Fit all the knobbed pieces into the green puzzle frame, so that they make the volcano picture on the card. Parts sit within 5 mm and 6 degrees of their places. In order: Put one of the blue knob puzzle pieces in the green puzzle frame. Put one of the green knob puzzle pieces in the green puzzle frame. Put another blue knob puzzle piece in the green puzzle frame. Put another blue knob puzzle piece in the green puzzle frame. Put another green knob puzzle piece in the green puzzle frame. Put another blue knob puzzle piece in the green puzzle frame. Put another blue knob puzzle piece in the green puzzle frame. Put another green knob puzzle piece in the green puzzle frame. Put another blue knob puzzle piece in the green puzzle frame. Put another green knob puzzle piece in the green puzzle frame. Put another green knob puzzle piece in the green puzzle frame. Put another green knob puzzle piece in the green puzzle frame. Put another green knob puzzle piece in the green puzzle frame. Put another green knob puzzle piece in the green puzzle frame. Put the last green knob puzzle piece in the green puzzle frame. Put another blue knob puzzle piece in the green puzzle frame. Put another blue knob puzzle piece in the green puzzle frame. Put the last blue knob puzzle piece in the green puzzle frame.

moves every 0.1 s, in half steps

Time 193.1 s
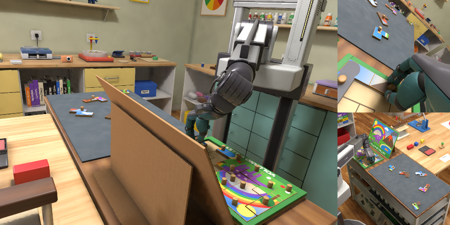C520 R524582415499600502455498589019t515531622i524564622m507566623r492530575l483531566e549527413

Rr500501503l500500504
Rt500499500l500501502
R498498500i500499500l500501502
R498484502l500501502
R494468505
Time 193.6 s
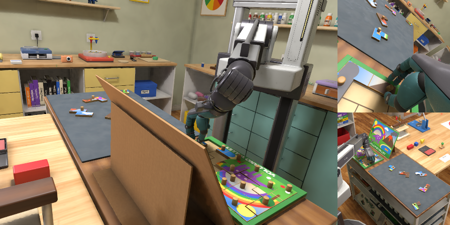C520 R524579415499600502455498589023t515529622i524567623m507567623r492531578l482532570e549526414

R484456524
R472454545
R459466569
R448480584500502500500
R445490590
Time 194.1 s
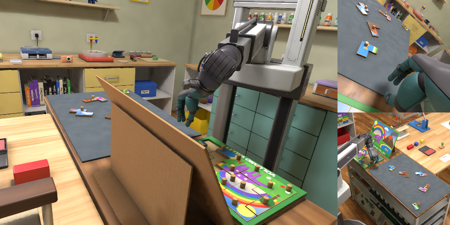C520 R514571431500600501455499589023t515529622i524567623m507567623r492531578l482532570e543517427

R445496592502502500500
R445500592502502500500
R443502592500504500500
R443502592
R445502592
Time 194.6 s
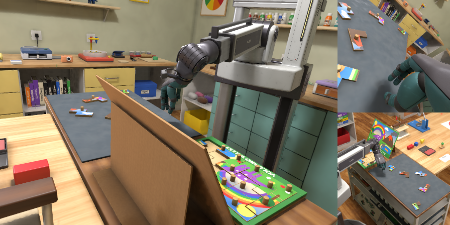C520 R500570456501600501457500590023t515529622i524567623m507567623r492531578l482532570e531516449

R445500592500502502500
R443500592
R443500592502502502500
R443502592
R443502592500504502500
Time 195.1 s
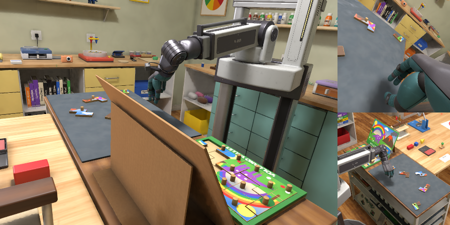C520 R486571481500600501459500591023t515529622i524567623m507567623r492531578l482532570e521516470

R443500592
R445500590
R445500590502502500500
R443502590
R443502592502502502500
